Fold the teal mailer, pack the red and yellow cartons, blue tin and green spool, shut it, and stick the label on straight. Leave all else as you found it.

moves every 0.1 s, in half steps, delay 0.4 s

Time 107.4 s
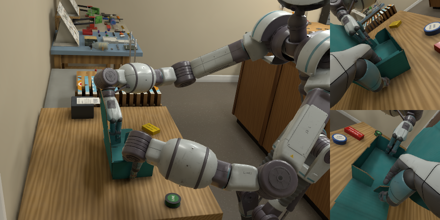C525 R461682569507600502525500403014t521534653i523582654m509553588e533637661 L485690514496599511529512405004t522453652i529430654m505429653e600649465

R517434499491500524500
R528442485486498524500
R539460465481498521500
R556484445476496519500
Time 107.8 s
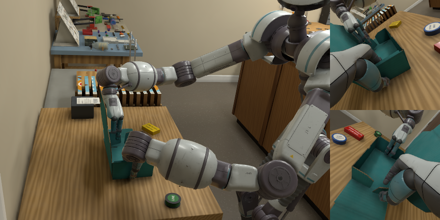C525 R461678569502600500525500403011t521535653i523581655m509554592e534638664 L485690514496599511529512405004t522453652i529430654m505429653e600649465

R565494430472492517500
R569500424470490516500
R570502421470492516500
R570502421470492516500
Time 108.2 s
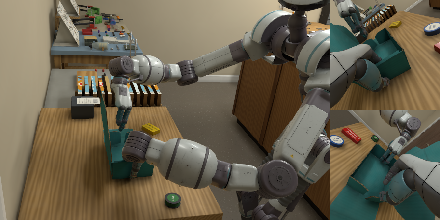C525 R466666566484598491526496403011t521536653i523581655m509554593e538640673 L485690514496599511529512405004t522453652i529430654m505429653e600649465

R568502422470492516500
R568502422469490514500
R564502428471492513500
R541500454481496511500
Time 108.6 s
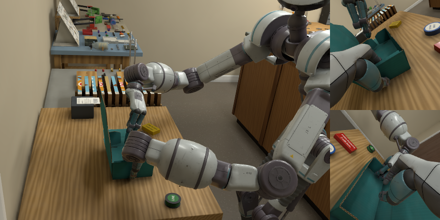C525 R479665550474592471532480408011t521536653i523581655m509554593e547651673 L485690514496599511529512405004t522453652i529430654m505429653e600649465

hold
R500500500498498501500
hold
hold
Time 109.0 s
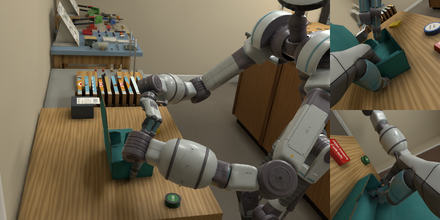C525 R493665533467581451541465415011t521536653i523581655m509554593e557662669 L485690514496599511529512405004t522453652i529430654m505429653e600649465

hold
hold
hold
R503496501 Lt503475490m501510495
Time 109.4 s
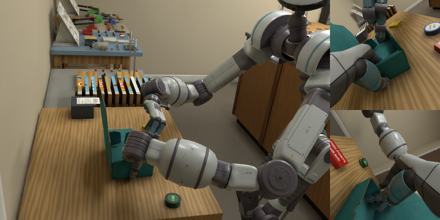C525 R495665530466578448542463417011t521536653i523581655m509554593e558663668 L485690514496599511529512405004t522453652i529430654m505429653e600649465

R504494500
hold
hold
hold
R502516490
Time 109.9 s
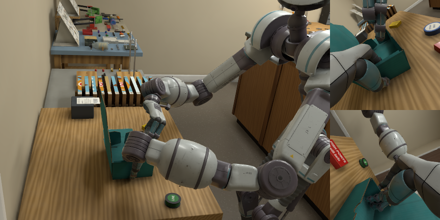C525 R495664531466578448542463417011t521536653i523581655m509554593e558663668 L485690514496599511529512405004t522453652i529430654m506429653e600649465

R506530480
R508538474
R507534477
R505528487
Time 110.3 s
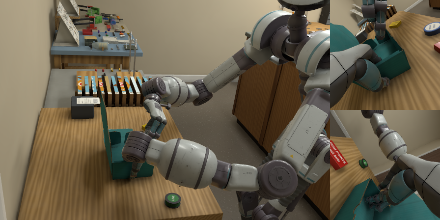C525 R495664530466578448542463417011t521536653i523581655m509554593e558663668 L485690514496599511529512405004t522453652i529430654m506429653e600649465

R502522495
R499518498
R500518500
hold
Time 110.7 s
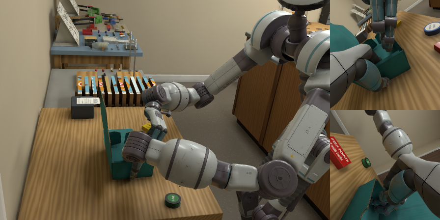C525 R497671526466578448543463417011t521536653i523581655m509554593e560666665 L485690513496599511529512405004t522453652i529430654m506429653e600649465

hold
Ri500498499
hold
hold
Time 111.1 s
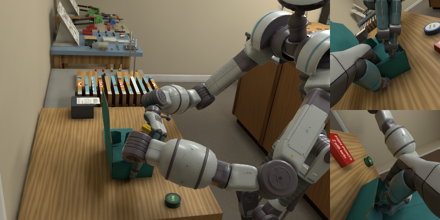C525 R497675525466578448542463417012t521536653i523582655m509554593e561667664 L485690514496599511529512405004t522453652i529430654m506429653e600649465

Ri501497499
R500504500 Lt503478491i500516493m501509495
R498506501 Lt502484494i500512495m501507496
R499510503i500497500 Lt501487496i500510496m500506497
R499514503 Lt501490497i499509497m500505498
R500516504 Lt501492498i499508497
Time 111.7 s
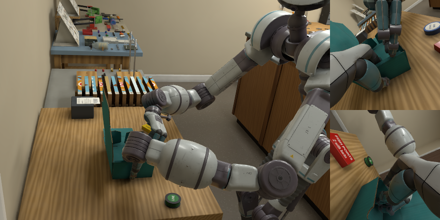C525 R497675525466578448542463417012t521536653i523582655m509554593e562667664 L485690514496599511529512405004t522453652i529430654m506429653e600650465

R498518505i501495500 Lt501493498i499507498m500504498
R497522503 Lt501493498i500506498m500503498
R497524503i501493499 Lt501494498i500505498
R497526503i501491498 Lt501493498m500502499
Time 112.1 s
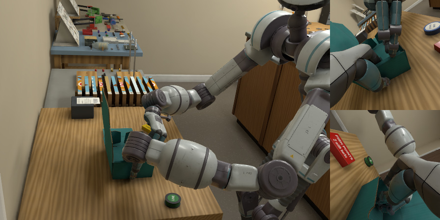C525 R497675526466578447542463417012t521536653i523583655m509554593e562667665 L485690514496599511529512405005t522454652i530430655m506429653e600649465

Ri502490498 Lt501493498
R499524503i502488498
Ri502486498 Lt501494498
Li500504498
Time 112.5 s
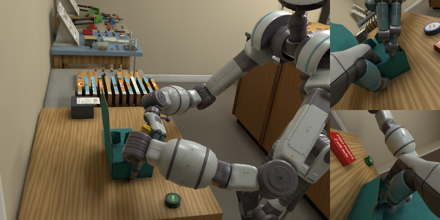C525 R497676526466577446542462418014t521536653i522585656m509554593e563667665 L485690514496599511529512405006t522455653i529430655m506429653e600649465

Ri502484497
Ri503483496 Li500504499
R500522500 Lt501495499i500503499m500501499
R501512497504500500500i503482496 Lt500499500i500501500m500501500
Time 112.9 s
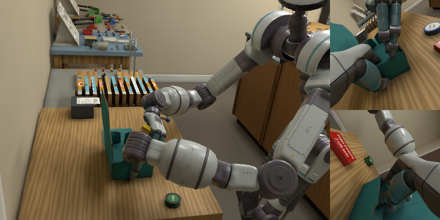C525 R497676527466577446542461418014t521536653i522586656m509554593e563668666 L485690514496599511529512405006t521455653i529430654m506429653e600650465

R501502497502500499500i503482496 Lt500501500i500500499m500500499
R500488496i503482496 Lm500499500
R499474498502500499500 Lt500501500i500499500
R497456503 Lt500502500m500499500
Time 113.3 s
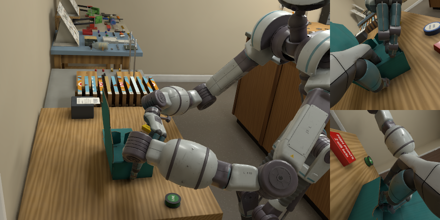C525 R497676526466577446542461418013t521536653i522585655m509554593e563668665 L485690514496599511529512405006t521455653i529429654m506428653e600650465

R496446511500504496500i499505501 Lt500503500i500498500m500497500
R489454529498508486500i498512503 Lt500508500i500493500m500493501
R481468546498512477500i498512503 Li500491500m500493501
R473480558498516470500 L501502502i500494500
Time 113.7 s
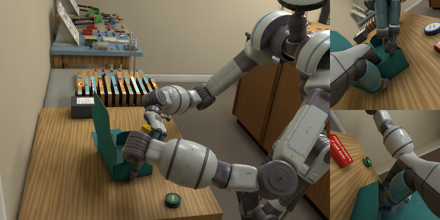C525 R497673525466577446542461418005t521536653i525568652m509554593e562667665 L485690514496599511529512405009t521457653i529427654m506427653e600650465

R471484563496518467500i500503500 Li500498500
R470488566495520465500i500502500 L503502501m500499500
R472488565496520467500 Li500501500
R472488565496520467500
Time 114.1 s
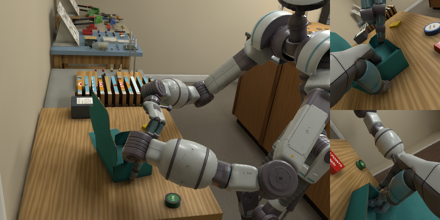C525 R495664531470579447533457416009t521536653i524577654m509554593e560665668 L485690513496599511529512405023t521464653i530420655m506421654e600649465

R472490565496518467500 L500498500
R472492565496518467500 L501488502497500499500
R472494565496520467500 L501472502492500497500
R472498565496520467500 L503458503489498496500
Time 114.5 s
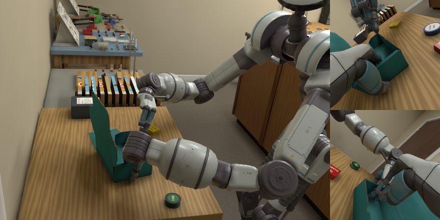C525 R489661544483584448510449415011t521536653i523580655m509554593e561663676 L485690514496599511529512405026t521465653i530418654m506419654e600650465

R473502567496518467500 L503452503488498497500
R474506566496518467500 L503470503492498497500
R473506569496520467500
R473510569498520466500
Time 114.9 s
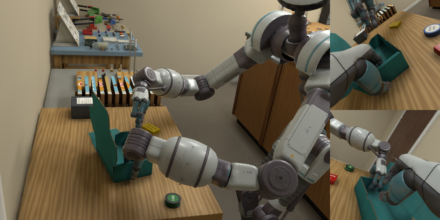C525 R484659558497584446485447417011t521536653i523580655m509554593e564661683 L485687514497600509529510405026t521465653i530419654m506419654e600648464

R473510569498518466500 L500500500
R474508566496518467500
R474508566496520467500
R475508568496520467500e509482535
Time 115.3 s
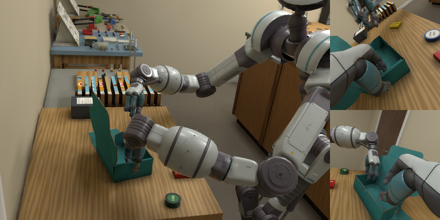C525 R479659572510582443461450422011t521536653i523580655m509554593e566660690 L486681514499600503531503405026t521465653i530419654m506419654e598645463

R475512568498518466500
R477516567498518466500
R478524564496520467500
R480528564496520467500
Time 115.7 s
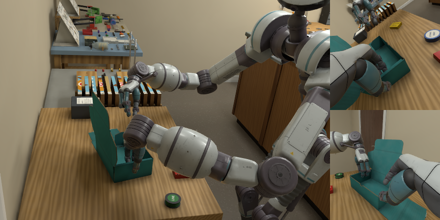C525 R474661586521576439440461430011t521536653i523580655m509554593e569657697 L486681514499600503531504405026t521465653i530419654m506419654e598645462

R482534563496518467500
R484538562496518467500
R483540560498520466500
R483538560498520466500
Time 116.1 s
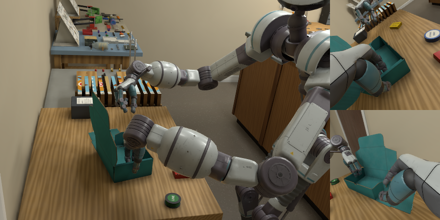C525 R470664600531568433423476441011t521536653i523580655m509554593e571654703 L486681514499600504531504405026t521465653i530419654m506419654e598645463

R486536557497518469500
R492524536498510481500
R497508512
hold
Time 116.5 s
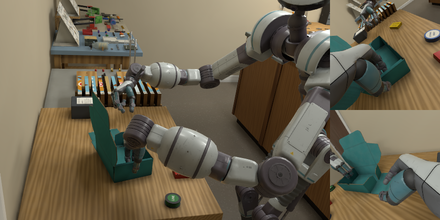C525 R466671613537557427412495452011t521536653i523580655m509554593e574653707 L486681514499600504531504405026t521465653i530419654m506419654e598645462

hold
hold
Rt500495502i500507502m499500505
Rt499480503i499521503m499502523
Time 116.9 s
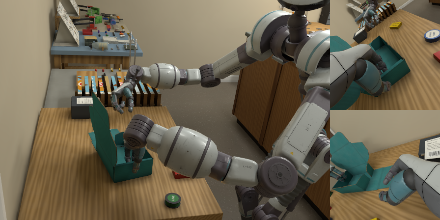C525 R464675621539550423409508460011t521536653i523580655m509554593e575652709 L486681514499600503531504405026t521465653i530419654m506419654e598645462

Rt500468502i501533501m497527549
Rt500459497i503537497m496566552
Ri507528496m499563533
Rt500483496m501541509
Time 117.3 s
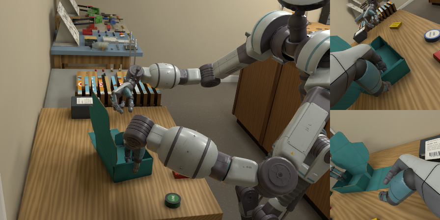C525 R464675620538551423409508460013t521534653i523582655m509554594e575652709 L486681514499600503531504405026t521465653i530419654m506419654e598645462

Rm501520501
Rm500511500
hold
hold
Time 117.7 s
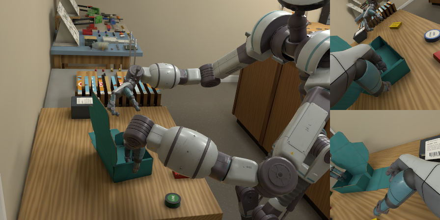C525 R464675620538551423409508459104t521493653i526625655m505610654e575652709 L486681514499600503531504405026t521465653i530419654m506419654e598645463

hold
hold
hold
hold
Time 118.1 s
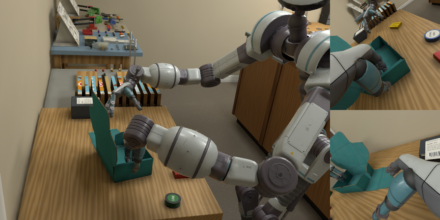C525 R464675620538551423409508460119t521487652i530630653m506630654e575652709 L486681514499600503531504405026t521465653i530419654m506419654e598645463

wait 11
R505506502499502498500t500508502i500498501m500498500 Lt500499500i500502500m500501500
R510512502t500512502i500495501m500494500 Lt500496500i500504500m500504500
R511516504500502500500t500514501i500492501m500491500 Li500505500
R510514502500502500500t500512500i500491500m500490500 Lt500496500i500505500m500504500
R510516502500502500500t500510500i500490500m500490500 Lt500497500i500505500m500504500
R505516502500502500500t500510500i500490500m500489500 Lt500497500i500505500m500504500
R503518501t500511500i500490500m500489500 L500500500500502500500t500497500i500505500m500504500
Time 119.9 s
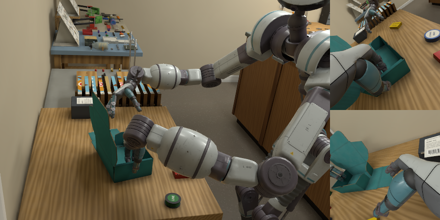C525 R465677621538550422409508460109t521496653i530625655m506626654e576652709 L486681514499600504531504405021t521463653i529422655m506421654e598645463

R500518500t500511500i500490500m500489500 L500500500500504500500t500497500i500505500m500505500
R499520498t500509500i500490500m500490500 L500500500500504500500t500501500i500501500m500505500
R499518498t500502500i500489500m500489500e500500500 Lm500505500
R502518499t500501500i500495500m500495500 L500502500500502500500m500505500
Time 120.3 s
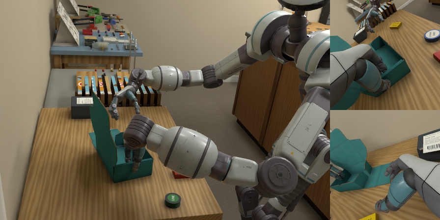C525 R467680621537550422408508462082t521510653i530612655m506612654e578654710 L486681514499600504530504405012t522459653i529428655m506426654e598645463

R500516500t500501500i500495500m500495500 Lt500496499i500504499m500501500
R502512499t500504500m500499500 Lt501486496i500510496m500502498
Rt500499500i500499500 Lt502477493i500516494m501505497
Rt500501500i500499500m500499500 Lt502475491i499517493m501506496
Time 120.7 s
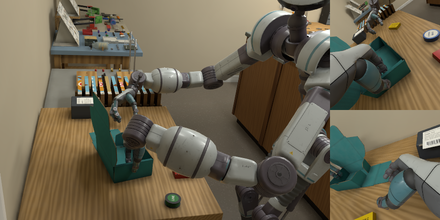C525 R467684621537550422408508462060t521518653i530599655m506599654e579655709 L486681514499600504528504404009t522460653i530429655m506432654e598645463

hold
Rt500501500 Li499518493m500506497
hold
hold
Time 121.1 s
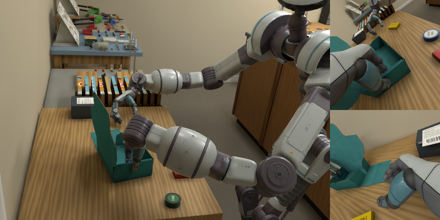C525 R467686621537550422408508462057t521520653i530596655m506597654e579655709 L486681514499600504528504404004t522457653i530431654m506434653e597645463

hold
L502500499500514500500
L502500499500528500500
L500500500500526500500
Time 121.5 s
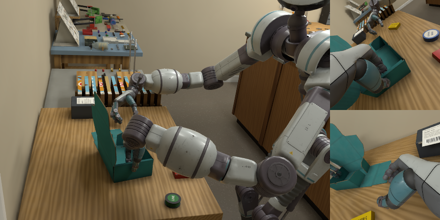C525 R467686621537550422408508462055t521520653i530596655m506596654e579655709 L486681514499600504528504404004t521456652i529431655m506434653e598645463

L498500501497518499500
L500500500
hold
L502504499
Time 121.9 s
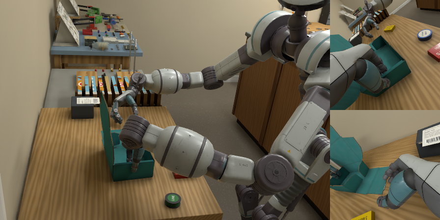C525 R467686621537551422408508462055t521520653i530596655m506596654e579655709 L486681514499600504516504401004t521456652i529432654m506433654e595644464

L500508500
L499512498
L501516497503502501500
L503516492510500502500
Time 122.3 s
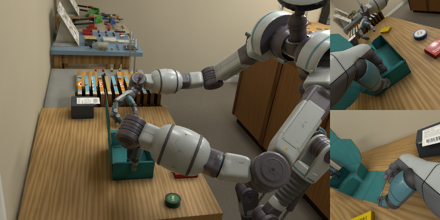C525 R467686621537550422408508462055t521520653i530596655m506596654e579655709 L486681514500600503511503401004t521456652i529431654m506433654e593643465

L502516486515500504500
L505516481519500505500
L505516481519500505500
L505516481519500505500
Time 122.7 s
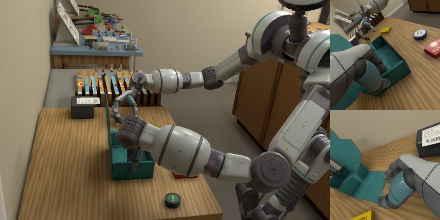C525 R467686621537550422408508462055t521520653i530596655m506596654e579655709 L486681514499600505510505401004t521456652i529431654m506434653e593643465

L503516483517500503500
L503516488510500502500
L502514495
L501514497500500500500
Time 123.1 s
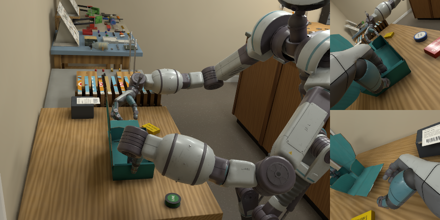C525 R467686621537550422408508462055t521520653i530596655m506596654e579655709 L487681511495598518510519402004t521456652i529431655m506433653e597646464

hold
R501502497
R513504481500504500500
R526506465500506500500
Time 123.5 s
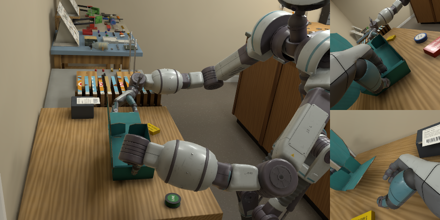C525 R467686621537551422408508462055t521520653i530596655m506596654e579655709 L487681510493597525510526404004t521456652i529431655m506433653e599648464

R531506456500506500500 L501514502495500498500
R525504458501506502500 L500512504492500497500
R517504469 L499512507488500497500
R507502482 L498512510485500496500
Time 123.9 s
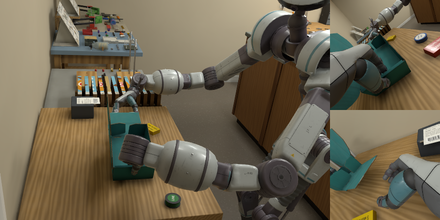C525 R469686619536551421407508463055t521520653i530596655m506596654e580655709 L487681510493597525510526404004t521456652i529431655m506433653e599648464

L498514510483502497500
R497498499 L498514510483500497500
L499514512483500497500
R498496501 L499514512485500496500
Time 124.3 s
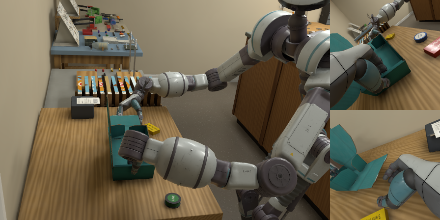C525 R474687611533551421406507466055t521520653i530596655m506596654e585658710 L487681511495598519511520403004t521456652i529431655m506433653e598647464

R498482496501494506500 L498514510487500495500
R497464493501488513500 L499514507489500496500
R495454485501482522500i501500500 L500514504
R497456479501478526500
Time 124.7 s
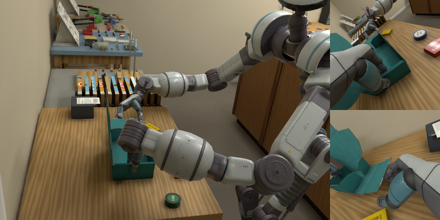C525 R474687611533551420406507466055t521520653i529596655m506596654e585658710 L487681513497600508511509401004t521456652i529432654m506434653e595645464

R498462477500476529500 Li500515494
R498466475500474529500
R497470473500474529500
R498472470500474529500
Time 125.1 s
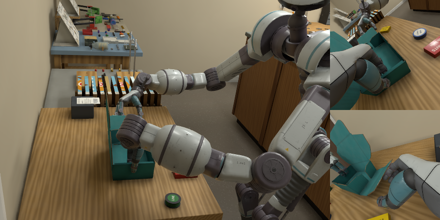C525 R474679609534555424410497457055t521520653i530596655m506596654e582657709 L487681513499600502511503401004t521457652i529432654m506434653e593643464

R499476468500474529500
R498478466500474529500
R496478462500474529500
R497480460500474530500
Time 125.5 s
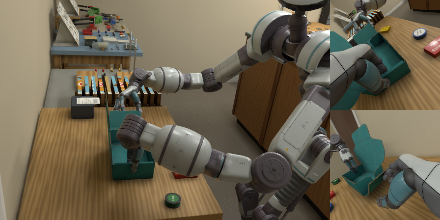C525 R474673605535562430419481444055t521520653i530596655m506596654e577657705 L487681513499600502511503401004t521457652i529432654m506434653e593643464

R498482457500476530500i500501499
R500486454500476529500
R501490452500474529500 Lt503475491m500505498
R500490450500474529500
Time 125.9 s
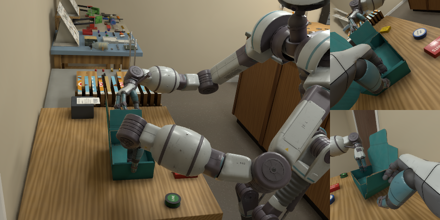C525 R474668597533570437440464429055t521520653i530595655m506596654e571658698 L486681514499600502511503401004t521457652i529432654m506434653e593643465

R500494445501474528500i500501501
R501500443501474528500
R500508445500476530500e470494461
R500518450500476530500
